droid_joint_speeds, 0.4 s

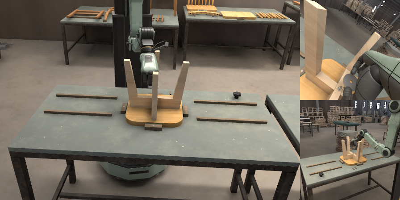R joints -2 -1 122 -2 -82 11, 556 35 143, 4 8 -100, 99 -13 3, 26, tips 22 25 129, 22 86 131, 8 54 76, -13 51 68. Torso joints 697. Base. Camera 1761 -193 753, -86 15 -49, 16 99 2

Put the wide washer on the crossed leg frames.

[0.02, -0.05, -0.13, 0.16, 0.14, -0.02, 0.91, 0.000, 0.000, 0.000, 0.000, 0.000, 0.000, 0.000, 0.000, 0.000, 0.000, 0.000, 0.000, 0.000, 0.000, 0.000, 0.000]
